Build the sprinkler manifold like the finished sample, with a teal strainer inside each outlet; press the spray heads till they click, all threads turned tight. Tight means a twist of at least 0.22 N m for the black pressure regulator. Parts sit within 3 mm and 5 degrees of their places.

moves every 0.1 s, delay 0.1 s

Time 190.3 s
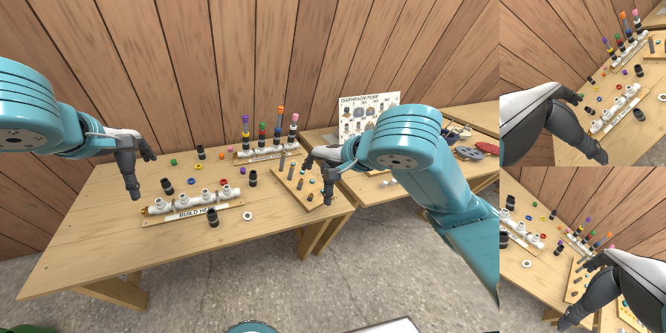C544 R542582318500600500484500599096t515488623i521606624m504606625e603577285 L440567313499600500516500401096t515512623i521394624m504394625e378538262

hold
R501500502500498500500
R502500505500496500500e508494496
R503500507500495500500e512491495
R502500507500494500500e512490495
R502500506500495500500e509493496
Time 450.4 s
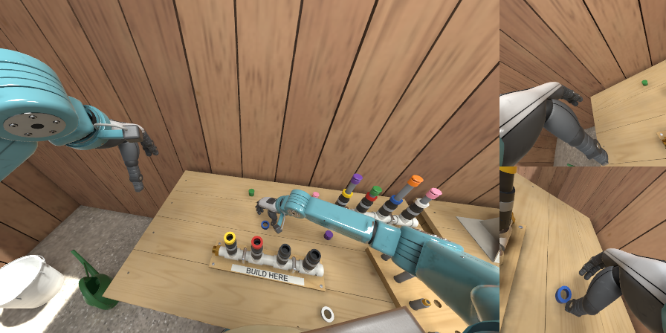C544 R517660338500600500436501577056t515511625i521582626m504583626e590596279 L439567318499600500516500401096t515512623i521394624m504394625e384554269

R500510500
R500503500
hold
hold
hold
R500504500t500506500i500495500m500494500
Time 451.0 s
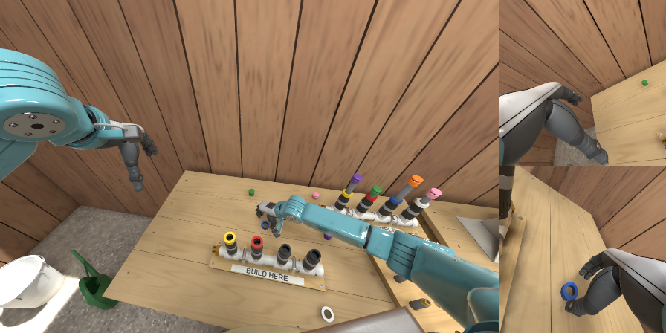C544 R517665338501600500437500578056t515511625i521582626m504583626e588598278 L439567318499600500516500401096t515512623i521394624m504394625e384554269

R500509500
R499514500t500506500i500495500m500494500
R500516500t500505500i500494500m500494500
R500514500t500505500i500494500m500494500
R500510500t500505500i500494500m500494500
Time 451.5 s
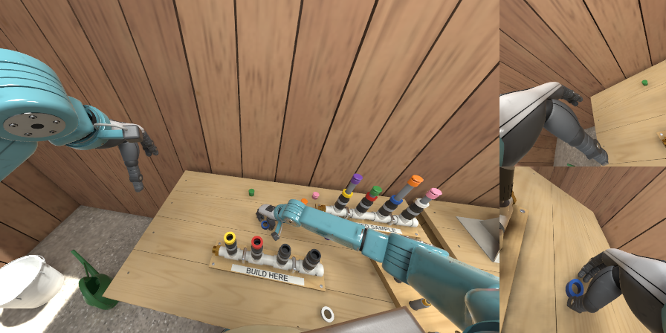C544 R517671338501600500437501578040t515519625i521574626m504574626e586600277 L439567318499600500516500401096t515512623i521394624m504394625e384554269

R500505500t500505500i500494500m500494500
Rt500505500i500494500m500494500
Rt500503500i500494500m500494500
Rt500505499i500497499m500499499
Rt501510497i500496498m500498498
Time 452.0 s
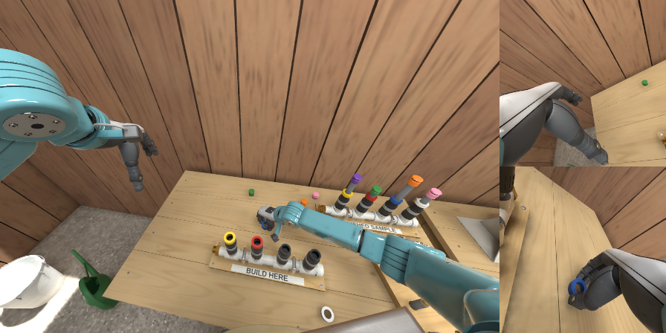C544 R517673338500600500437500578030t515522625i521567626m504567626e585600277 L439567318499600500516500401096t515512623i521394624m504394625e384554269

Rt501515496i500494498m500497498
Ri500492498
Ri499492498m500495498
Rt501512498
hold
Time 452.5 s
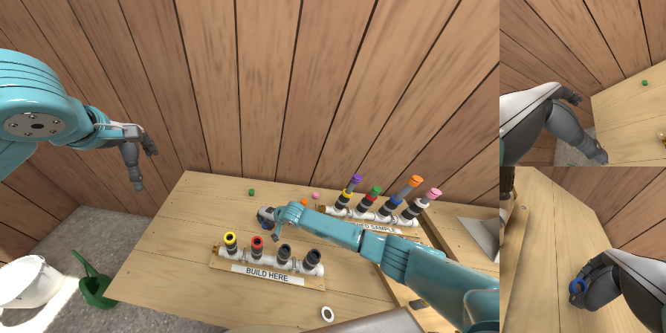C544 R517673338501600500437500578028t515524624i521568625m504568625e585600277 L439567318499600500516500401096t515512623i521394624m504394625e384554269

R500499500
R500495500
R500488500
R500477500500500501500
R500467500
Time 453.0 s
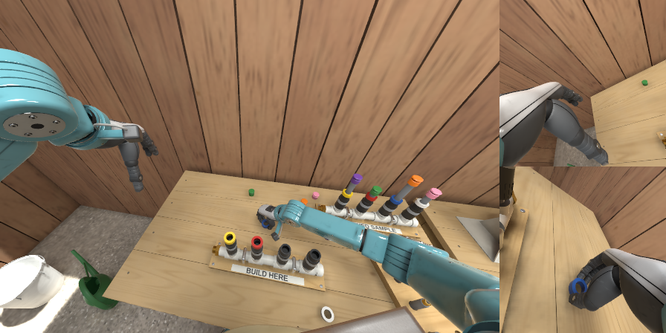C544 R517669338500600500437500578028t515524625i521567625m504568625e586600277 L439567318499600500516500401096t515512623i521394624m504394625e384554269

R500462500
R500464500
R500473500
R500483499
R500492500
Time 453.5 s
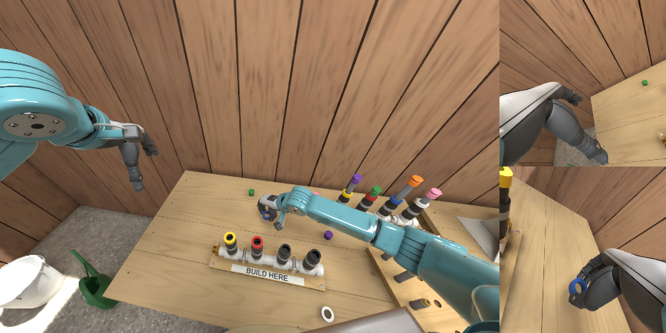C544 R517653338500600500437500578028t515524625i521567625m504567625e592595279 L439567318499600500516500401096t515512623i521394624m504394625e384554269

hold
hold
hold
B500500497
B500502489
B499504477
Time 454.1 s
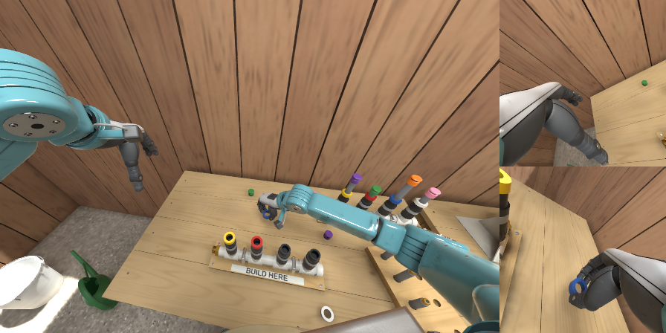C544 R517651338500600500437500578028t515524625i521567625m504568625e592594280 L439567318499600500516500401096t515512623i521394624m504394625e384554268

B499506464
B500508453
B500510444
B500511437
B500512431
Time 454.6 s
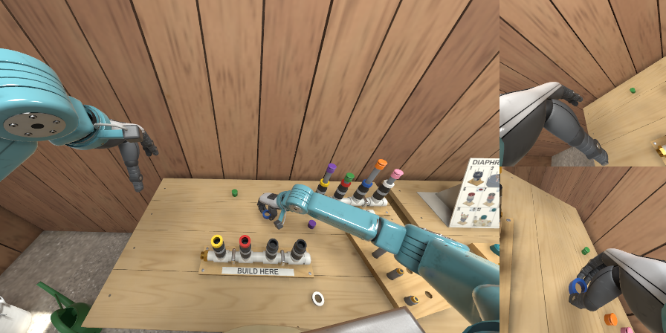C544 R517651338500600500437500578028t515524625i521567625m504567625e591594282 L439567318499600500516500401096t515512623i521394624m504394625e383554266

B500512427
B500512425
B500513425
B500513427
B500512431
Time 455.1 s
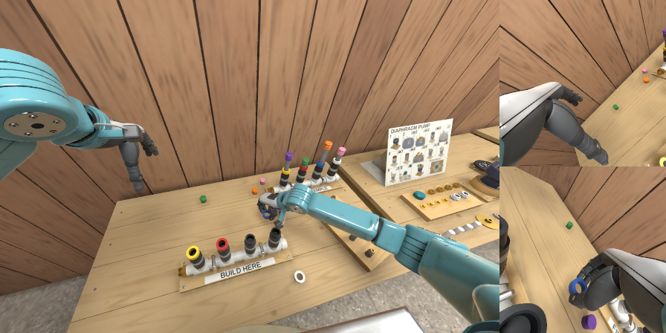C544 R517651338500600500437500578028t515524625i521567625m504567625e591594282 L439567318499600500516500401096t515512623i521394624m504394625e383554266

Rt500512497m500496499 B500510437
B499509445
B499507455
B500506466
B500504477
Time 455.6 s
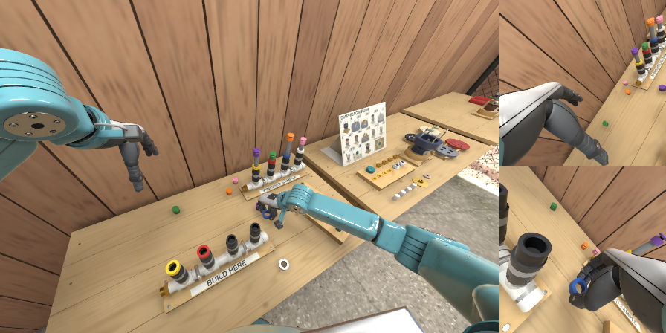C544 R517651338500600500437500578028t515524624i521567625m504568625e592594281 L439567318499600500516500401096t515512623i521394624m504394625e384554268

B500502489
hold
hold
hold
R500500500
hold
